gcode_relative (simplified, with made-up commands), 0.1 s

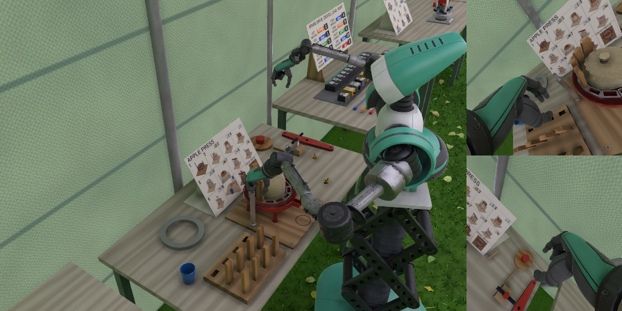R 491 -534 393, 0 0 -100, 99 -14 0, 27, tips 16 18 124, 15 77 125, 6 43 74, -10 40 66, -21 39 59. L 489 113 254, 0 -1 -100, -93 37 0, 28, tips 15 -26 125, 24 -69 125, 6 -68 126, -10 -41 66, -21 -39 60. Base. Camera 257 1374 1309, 21 -80 -57, -97 -22 -4

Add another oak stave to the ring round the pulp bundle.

T1 G91 G1 X0.0 Y0.0 Z0.0 A0.0 B0.0 C0.0 S27.2
T2 G91 G1 X-3.4 Y12.3 Z-18.2
